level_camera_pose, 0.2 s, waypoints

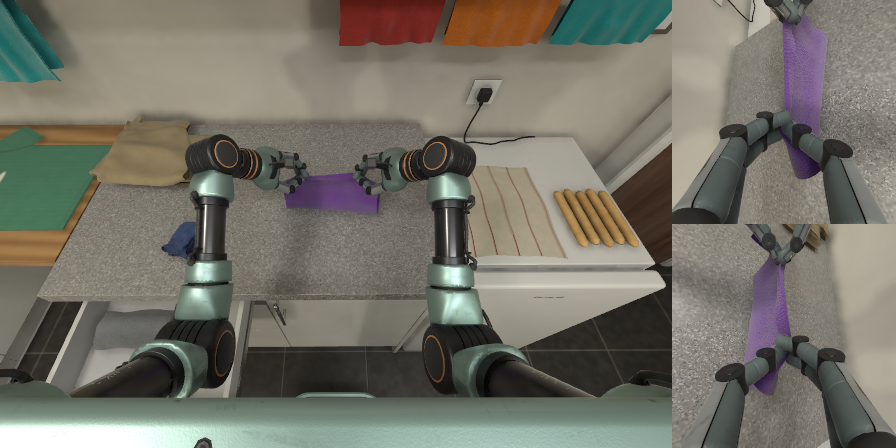R 60 528 488, -56 68 47, 0 -57 82, 0, tips 0 -6 146, 12 -1 145, -12 9 147. L -86 535 498, 54 69 48, -2 57 -82, 0, tips 0 6 145, 12 -1 145, -12 -8 147. Base. Head 0 56. Camera 829, 0 83 55, 100 0 0
R515632372444568547500443582000t500500500i500500500m500500500 L478634374554569548498557418000t500500500i500500500m500500500 B500500500 E500500

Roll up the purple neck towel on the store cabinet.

R515631373t500518491i500491496m500485494 L478633375554569548499557418000t500484491i500508496m500514494
